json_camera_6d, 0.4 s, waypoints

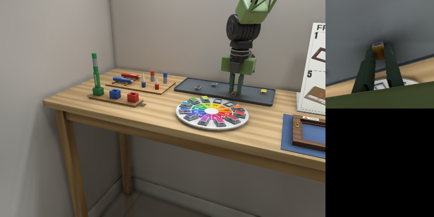R 271 -54 966, 0 91 41, 85 22 -49, 18. Base. Camera 361, 0 -91 -41
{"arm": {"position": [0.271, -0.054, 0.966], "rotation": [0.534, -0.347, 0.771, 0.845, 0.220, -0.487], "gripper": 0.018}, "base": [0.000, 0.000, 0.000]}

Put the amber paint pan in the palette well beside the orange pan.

{"arm": {"position": [0.263, -0.071, 0.937], "rotation": [0.635, -0.318, 0.704, 0.773, 0.263, -0.578], "gripper": 0.013}, "base": [0.000, 0.000, 0.000]}
